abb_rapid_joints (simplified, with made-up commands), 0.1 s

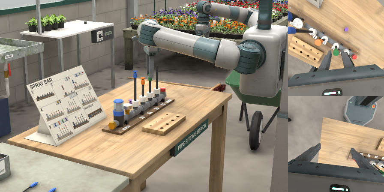R joints 106 68 -88 121 -76 102 -126, 473 -381 269, 0 0 -100, 0 100 0, 128. L joints 101 10 -98 81 102 -86 -73, 641 -23 202, 0 0 -100, 61 -79 0, 38. Torso joints 685. Base. Camera -354 2110 842, 41 -86 -31, -90 -44 0
T_ROB_R: MoveAbsJ [106.3,68.4,-87.7,121.0,-75.8,101.7,-125.9], v10, fine, tool0;
T_ROB_R: g_MoveTo 128.0;
T_ROB_L: MoveAbsJ [101.3,10.2,-97.8,81.3,101.7,-86.0,-72.5], v10, fine, tool0;
T_ROB_L: g_MoveTo 38.4;
Set_torso [685.1];
Set_base [0.0,0.0,0.0];

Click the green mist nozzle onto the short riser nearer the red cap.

T_ROB_R: MoveAbsJ [106.3,68.4,-87.8,120.9,-75.8,101.6,-125.9], v10, fine, tool0;
T_ROB_L: MoveAbsJ [101.3,10.1,-97.7,81.1,101.8,-86.2,-72.7], v20, fine, tool0;
T_ROB_L: g_MoveTo 52.6;
Set_base [-0.1,0.1,0.0];
